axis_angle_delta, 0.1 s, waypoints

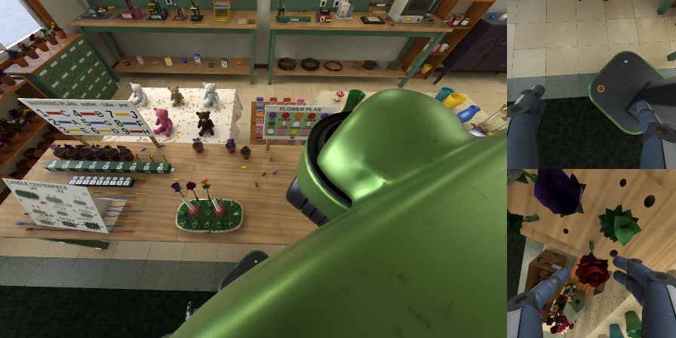R 66 -838 1000, -3 -15 -99, 98 -20 0, 62, tips 0 -40 145, 12 39 147, -12 39 147. L 160 231 706, 30 -34 -89, -78 -62 -3, 126, tips 0 75 145, 12 -74 147, -12 -74 147. Base. Head -42 57. Camera 108 -56 1810, 39 -36 -85, -67 -75 1

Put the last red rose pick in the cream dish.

right position: 0.0 0.1 -0.7; rotation: 0.30 0.44 0.85 0.6; gripper: 6.2; thumb: 0.0 0.0 0.0; index: 0.0 0.0 0.0; middle: 0.0 0.0 0.0
left position: 0.0 0.1 0.0; rotation: -0.14 -0.42 -0.90 0.2
base: 0.0 0.0 0.0
head: 0.4 0.0
